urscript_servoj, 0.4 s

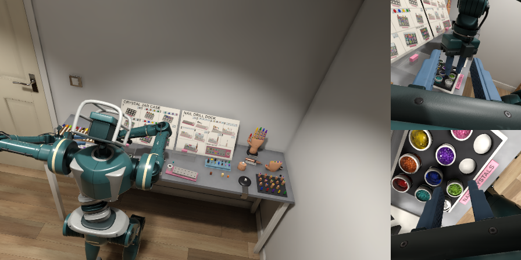R joints 97 5 -110 101 -87 70 -40, 354 48 47, 0 0 -100, -70 -71 0, 35. L joints 34 98 -69 119 14 56 50, 329 242 187, 26 -97 1, -97 -26 1, 44. Torso joints 333. Base. Camera -843 -384 1369, 78 -2 -63, 10 -98 16
servoj([1.6852, 0.0787, -1.9148, 1.7701, -1.5242, 1.2238, -0.7030]) # right
rq_move(175) # right
servoj([0.6000, 1.7039, -1.1993, 2.0848, 0.2374, 0.9808, 0.8724]) # left
rq_move(154) # left
set_torso([0.333])
set_base([0.000, 0.000, 0.0000])

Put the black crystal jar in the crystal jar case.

servoj([1.7247, 0.3242, -1.9510, 1.8881, -1.5338, 1.2169, -0.8363]) # right
servoj([0.5979, 1.7002, -1.2022, 2.0816, 0.2365, 0.9812, 0.8679]) # left
set_torso([0.335])
